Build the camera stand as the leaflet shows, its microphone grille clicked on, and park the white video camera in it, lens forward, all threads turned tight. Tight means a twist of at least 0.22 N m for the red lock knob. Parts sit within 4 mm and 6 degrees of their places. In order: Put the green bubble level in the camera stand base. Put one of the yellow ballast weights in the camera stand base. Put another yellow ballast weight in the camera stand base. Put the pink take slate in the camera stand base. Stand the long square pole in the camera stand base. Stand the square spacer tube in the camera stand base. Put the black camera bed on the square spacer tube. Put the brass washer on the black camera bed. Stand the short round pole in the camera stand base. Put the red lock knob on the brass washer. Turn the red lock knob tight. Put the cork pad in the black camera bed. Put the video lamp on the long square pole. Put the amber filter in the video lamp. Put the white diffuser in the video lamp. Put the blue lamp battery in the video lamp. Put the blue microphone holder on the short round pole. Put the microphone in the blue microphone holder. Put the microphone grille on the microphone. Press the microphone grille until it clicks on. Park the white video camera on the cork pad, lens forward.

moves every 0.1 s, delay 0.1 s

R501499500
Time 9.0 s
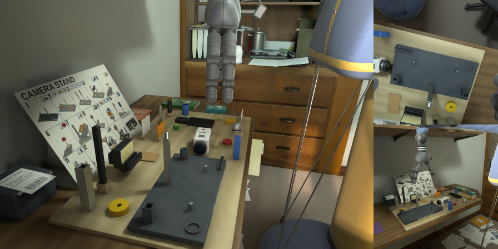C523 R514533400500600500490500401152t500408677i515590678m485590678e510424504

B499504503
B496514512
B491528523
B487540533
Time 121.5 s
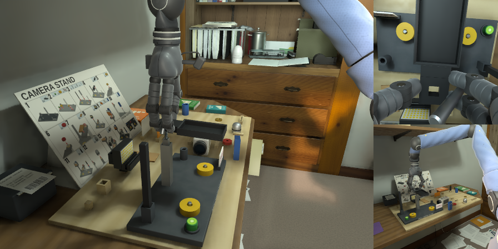C523 R486558405499600499473499404033t500470676i515526678m485525678e567452482

R500501499499499500500
R500504499499499499500
R500507499499499499500
R501509499
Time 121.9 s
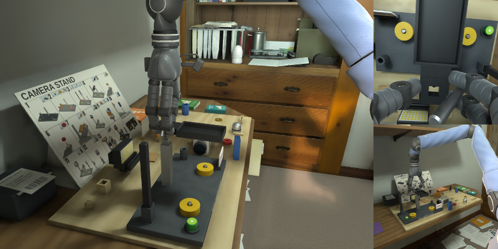C523 R485560405500600498474498403033t500470676i515526678m485525678e566453482

R502509499
R502509499
R501506500
R501504500
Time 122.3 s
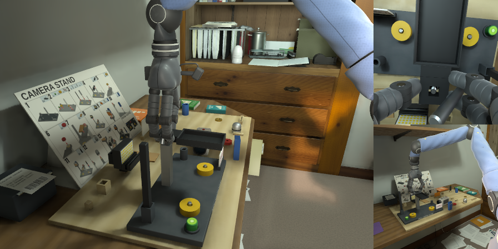C523 R485565404500600498475498403033t500470676i515526678m485525678e563455483

R501503500
R501504500
R502504500
R502504500
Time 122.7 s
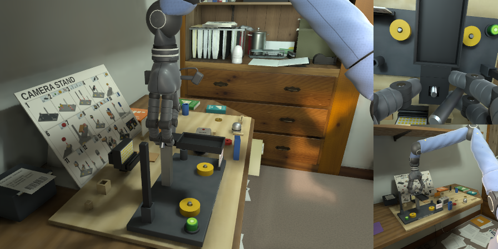C523 R485567405500600497475498403033t500470676i515526678m485525678e562456484

R501504499
R501503499t500531488i500473490m500475490
R501500500
R501499500
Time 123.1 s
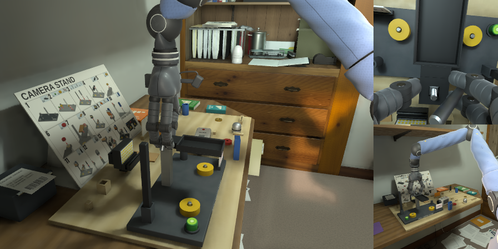C523 R485569405500600497475498403033t500470676i515526678m485525678e562457484

hold
hold
Rt500521493i500479494m500480494
Rt500506502i500498502m500499502
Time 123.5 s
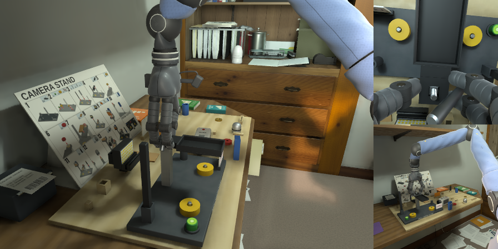C523 R485569405500600497475498403033t500469676i515526678m485525678e562457484

Rt500476508i500524506m500524506
Rt500451504i500549504m500553504
Rt500447498i500557498m500550501
Rt500463494m500533497
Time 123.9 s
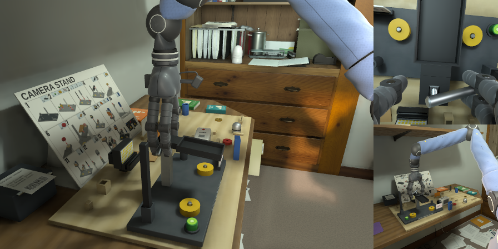C523 R485569405500600497475498403101t500436684i515559685m485560685e561457484

Rt500483495i500521494m500519495
Rt500492497i500515495m500519493
Rt500495498i500512495m500518493
R502497500t500502499i500499499m500504497
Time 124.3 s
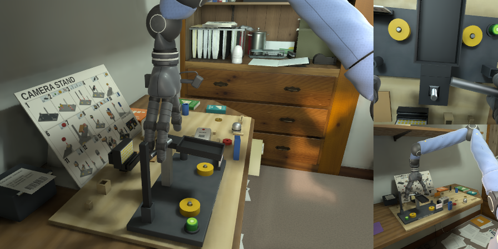C523 R485569405500600497475498403152t500410677i515592677m485589678e562457484

R502490500t500511500i500486501m500487501
R502482500t500512500i500484502m500484502
R503479504501502500500t500510500i500487501m500486501
R506480510501504500500t500507499i500488500m500488500
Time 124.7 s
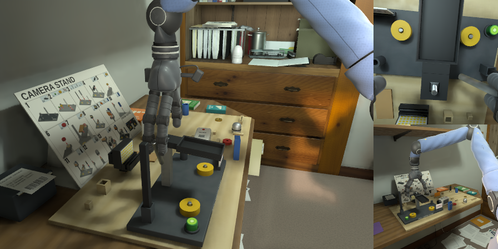C523 R485565405500600498474498403137t500420677i515580678m485580678e563456484

R509480518500506500500t500505500i500489500m500488500
R511481526500507500500t500505500i500489500m500488500
R514485533500507500500t500506500i500488500m500488500
R516490538501507500500t500507500i500488500m500488500
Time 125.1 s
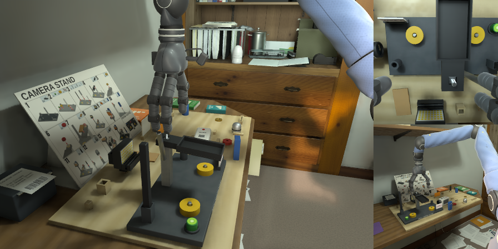C523 R489557414500600498466498406116t500427677i515566678m485566678e570454489

R517496541501507500500t500508500i500488500m500488500e524505524
R518502541501506500500t500508500i500488500m500488500e531495516
R518505541501506500500t500509500i500488498m500488497e529497516
R519507541502506500500t500509499i500488492m500488491e524505521
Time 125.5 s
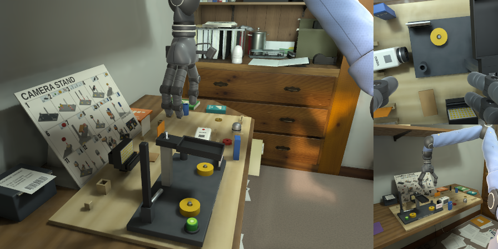C523 R496557432499600498456498410092t500437677i515551678m485551678e583455500

R518511541501505499500t500509500i500488487m500487486e520512525
R517512540501504499500t500509500i500488485m500488486
R517513540501504500500t500511496i500489490m500489491
R517513538502504500500t500512491i500491495m500492496e522510519
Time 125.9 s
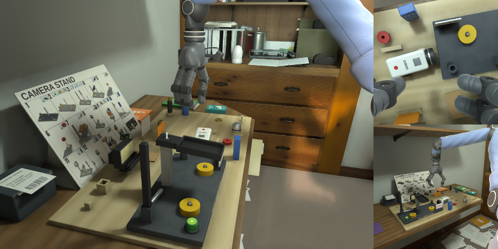C523 R503562451500600498450498414063t500448677i515535663m485534663e594459511

R517514538502503500500t500512486i500498498m500498498e524503511
R517515539501503500500t500512486i500497499m500497499e525504512
R517516539501503500500t500510490
R517516538501503500500t500508495
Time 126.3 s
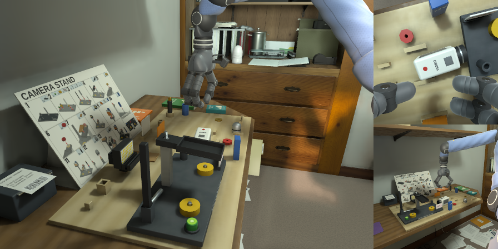C523 R510569468500600498445499416041t500465661i515529660m485529660e606463519

R517517538501503500500t500500503i500498500m500498500
R516517538501503500500t500502502i500493497m500493497
R516517537501503500500t500500499i500499500m500500501
R516517537502504500500t500503498m500502501
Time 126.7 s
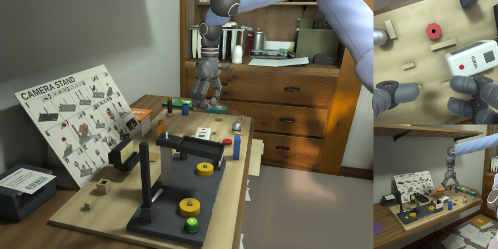C523 R517577485500600499442499419033t500469661i515524659m485524659e616467526

R516518538502503500500
R516518538501503500500
R515518537501503500500i500501500
R515518537501504500500
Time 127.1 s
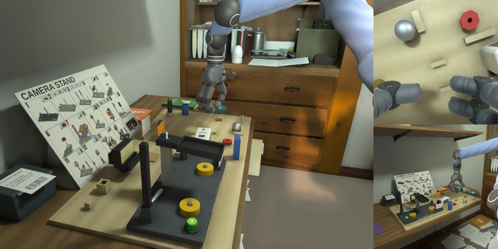C523 R523586502500600499438499422033t500471659i515526660m485527660e625471530

R515518537501504500500
R515519537501504500500
R514519537501504500500
R512518537501504500500
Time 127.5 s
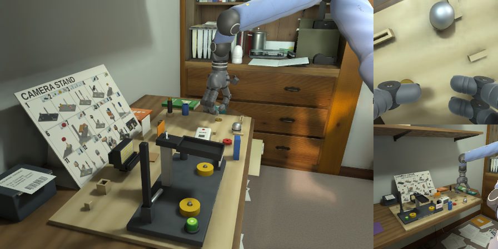C523 R529595519500600499433500426034t500471659i515527660m485527660e633474533

R510514530501504500500
R508510522502504500500
R504505511
R501501502
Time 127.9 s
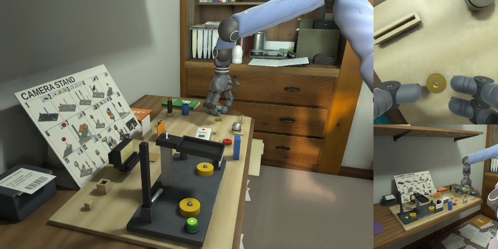C523 R533602531500600500429500430034t500471659i515527660m485527660e637477535

R500499499
hold
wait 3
R499499498
hold
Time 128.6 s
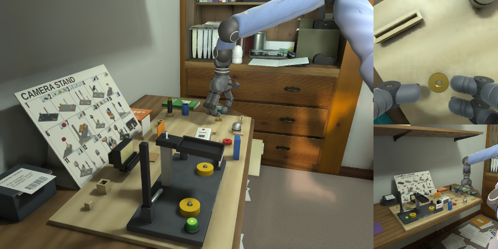C523 R533602532500600501429501430034t500471659i515527660m485527660e637477535

hold
hold
R501505499499500500500
R500511499
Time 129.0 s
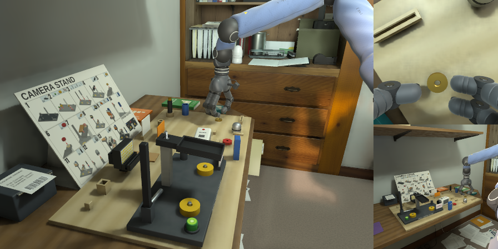C523 R533602531500600501429501430034t500471659i515527660m485527660e636477535

R500512500
R500509500
R501505499
R501503499
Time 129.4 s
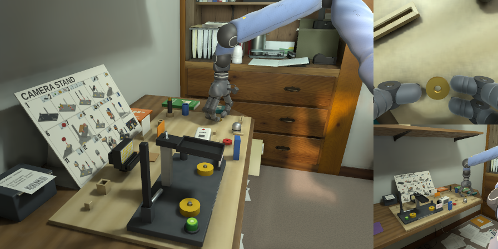C523 R533607531500600500429500430034t500471659i515527660m485527660e635479536

hold
R500500499
hold
hold
Rt500505500i500496500m500496500
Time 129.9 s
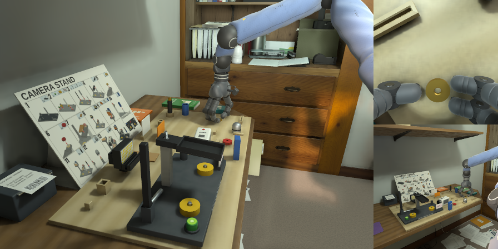C523 R533608531500600500429500430034t500471659i515527660m485527660e635480537

R500499499500499500500i500495500m500495500
Rt500505500m500495500
Rt500503500i500495500m500495500
R500498499500501500500t500503500i500495500m500495500
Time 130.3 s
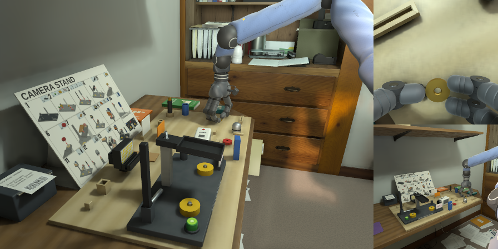C523 R533608531500600500430500429024t500476659i515522660m485523660e635480537

Ri500495500m500495500
Rt500498500i500501500m500498500
Rt500501498i500499499m500499499
Rt500503497i500497498m500498498
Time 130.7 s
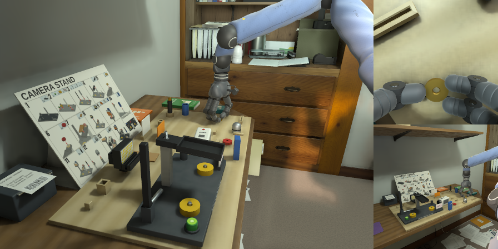C523 R533608531500600500429500430021t500476659i515520660m485519661e634480537

Rt500502499i500498499
Rm500499499
hold
R500497499
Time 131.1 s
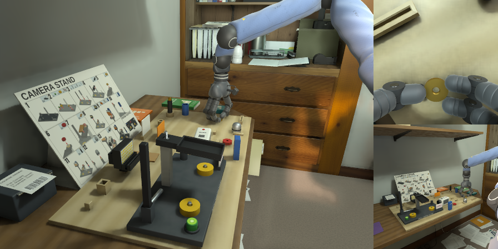C523 R533608531500600500429500430021t500476658i515520660m485519660e634480537

R500494499t500503499i500497499m500498499
R501492499
R501492499m500498500
R500492499
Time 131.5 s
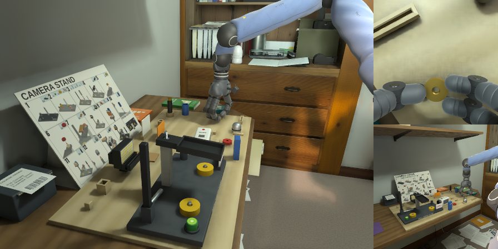C523 R533606531500600500429500430020t500476659i515520660m485519660e635479536

R500492499
R500494499
Ri500496499
hold
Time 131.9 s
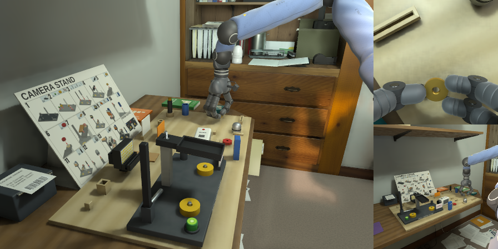C523 R533604531500600500429500430020t500476659i515520660m485519660e636478536

hold
R498489491
R494478481i500496498m500498499
R490471470
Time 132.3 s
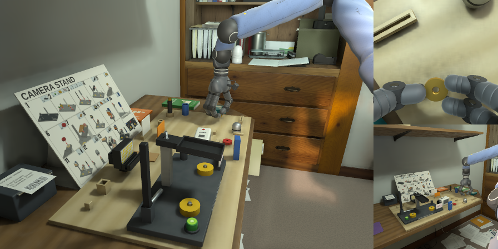C523 R532601529500600500429500430020t500476659i515520661m485519660e635477535

R487469463
R485470459t500504498m500497499
R485473457
R484475456e476491491
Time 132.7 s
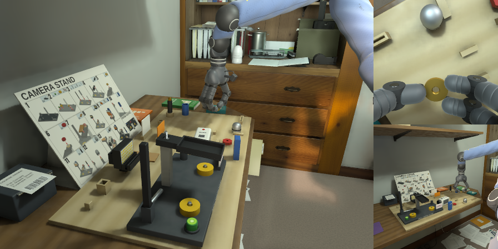C523 R526589513500600501429501430020t500476659i515520661m485519660e631473532

R483476455e474491491
R483478455500500500500e473495492
R483479454
R483479454
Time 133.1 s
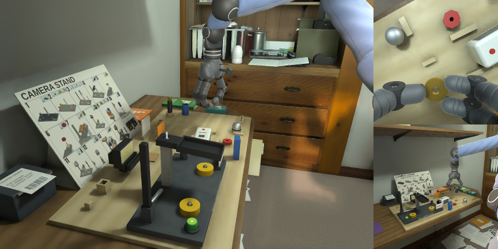C523 R519579493500600501429501430020t500476659i515520661m485519660e622468528

R483480454
R483481454
R483482455
R483482454e469492483
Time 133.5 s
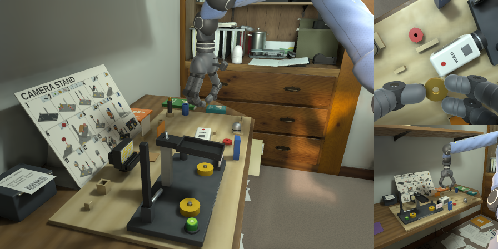C523 R511570473500600502429501430020t500476659i515520661m485519660e609465522

R482483453e468490480
R482484453
R482485454
R482486454
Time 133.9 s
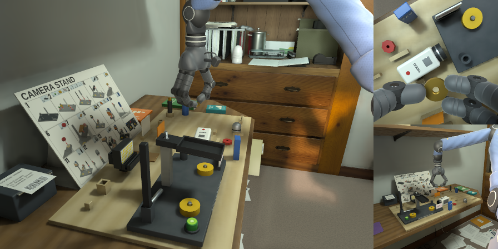C523 R502564453500600502429502430020t500476659i515520661m485519660e595460512

R482487453
R482488452
R482490453e473489468
R481492453e473490466
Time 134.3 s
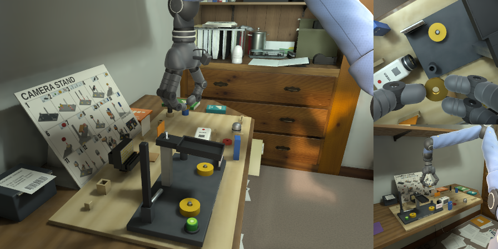C523 R494559432501600502429502430020t500476659i515520661m485519660e582455499

R482495452
R483501456
R486507462
R491509472
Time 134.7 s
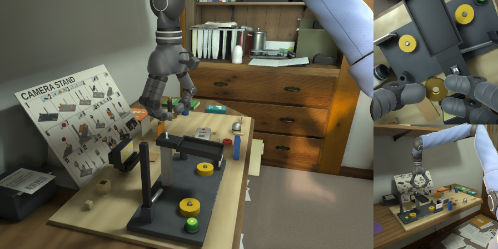C523 R486559412501600502429502430020t500476659i515520661m485519660e570450483

R496508484500500501500e482511497
R499504494
hold
hold
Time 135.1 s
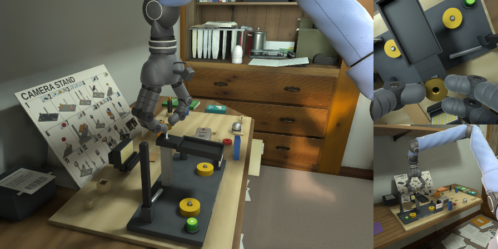C523 R484563405500600502429502430020t500476659i515520661m485519660e563452479

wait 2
R501499500
hold
R502499501
hold
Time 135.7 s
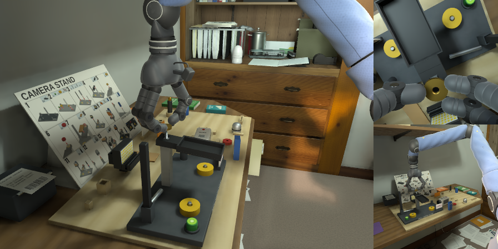C523 R484563405500600502429501430020t500476659i515520661m485519660e563453479

hold
hold
R502501499499500499500i500495497m500498499
R502503499499500498500
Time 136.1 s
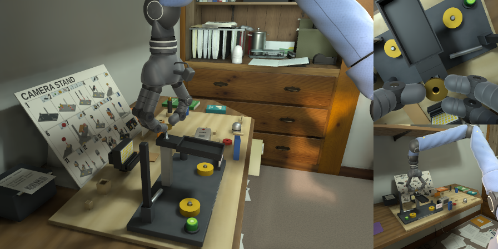C523 R484563406500600502429501430020t500476659i515520661m485519660e564453480

R501503500499500498500
R501501499
R502501499
R502502500
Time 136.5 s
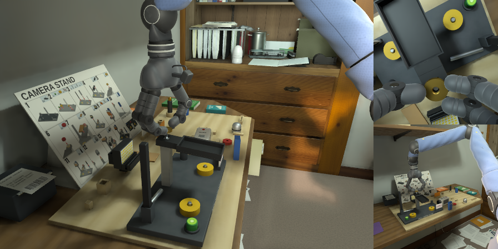C523 R484565405503600500429502430020t500476659i515520660m485519660e562454480

R502503500
R501504500
R501505499
R502505499
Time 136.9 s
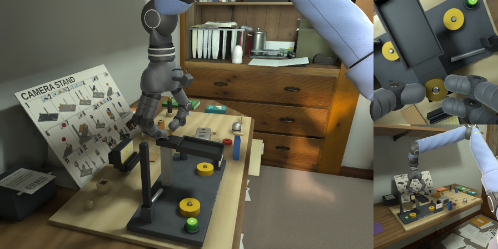C523 R484567405503600500429502430020t500476659i515520660m485519660e561455481

R502504500
R502503500
R501502500
R501501499
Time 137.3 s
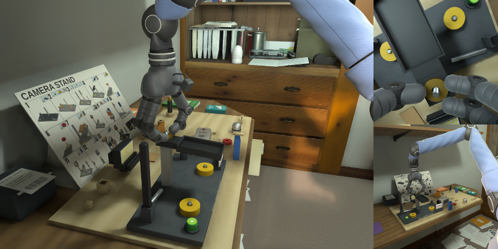C523 R484569405502600500429502430020t500476659i515520660m485519660e560456481

R502499499
R502498500
hold
hold
hold
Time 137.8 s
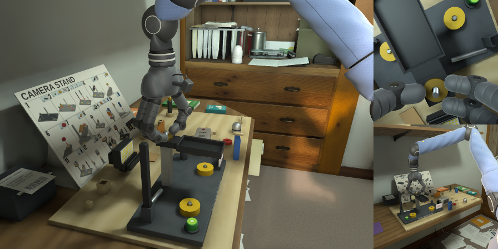C523 R484569405503600500429502430020t500476659i515520660m485519660e560456481

hold
Rt500502500i500498499m500499500
R501498499500499500500t500499500i500499500m500499500
Rt500498500i500502500m500502500
R502498500t500497500i500503500m500503500
R502497500500501500500t500496500i500505500m500505500
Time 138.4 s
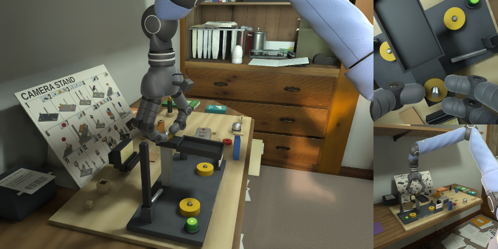C523 R484569405503600500430502429022t500475659i515520660m485519660e560456481

R501496500i500506500m500508500
R501495499
R501494499m500504500
R501492500i500501500m500501500
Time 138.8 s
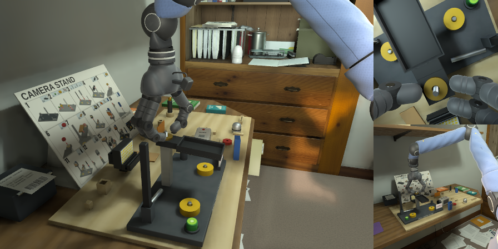C523 R484568405503600500429502430032t500472659i515526660m485526660e560456481

R502490500500498500500
R502488500500492500500t500501500
R502486501501485500500
R502482501501479501500
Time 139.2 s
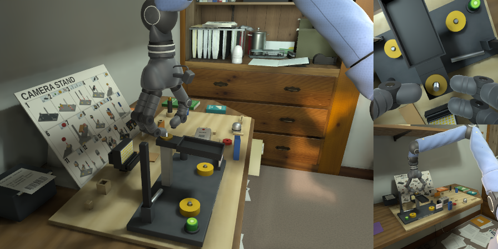C523 R484564406503600501435502424032t500472659i515527660m485527660e562454480

R502480500500474501500e502499500
R503479499500471500500e500501501
R503482499500471499500e505493494
R504481498500471500500
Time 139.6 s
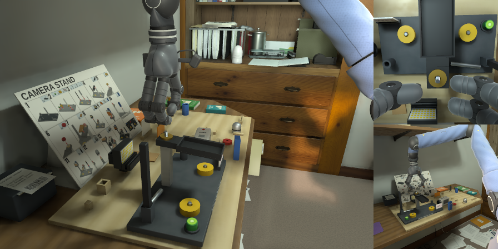C523 R485556406502600502470502405032t500472659i515527660m485527660e565451479

R504481497500471500500
R504481497501471500500e504493494
R504483497501471501500e499499499
R504485496500472500500e503497497
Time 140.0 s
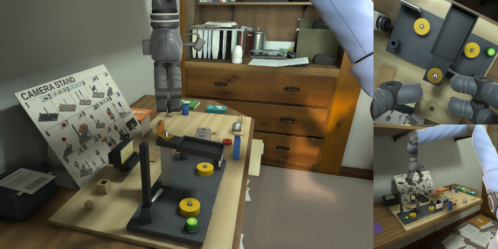C523 R486549405501600503514503401032t500472659i515527660m485527660e569446475

R505485495500471500500
R506484494500471500500
R506485493500471500500e502496496
R505487493500471500500e496502501
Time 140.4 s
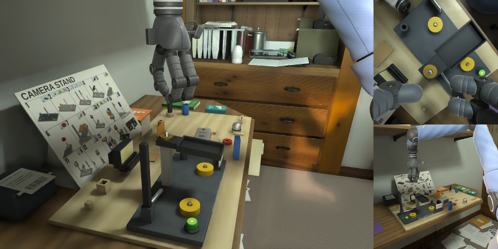C523 R488543403500600503555502417032t500472659i515527660m485527660e573442472

R504489493500471500500e499499498
R505490491500471500500
R507490489500471501500
R507491489500471501500e497503501
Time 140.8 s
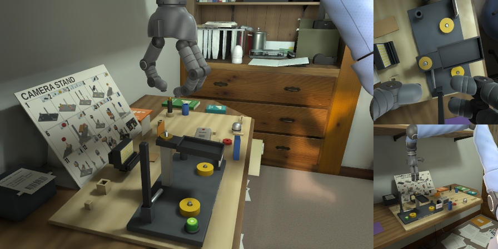C523 R489539399499600502586502449032t500472659i515527660m485527660e575441471

R506493490500472500500e493506503
R504496490500471500500e497501498
R505497489500471500500e500498496
R506498488500472500500e491506503
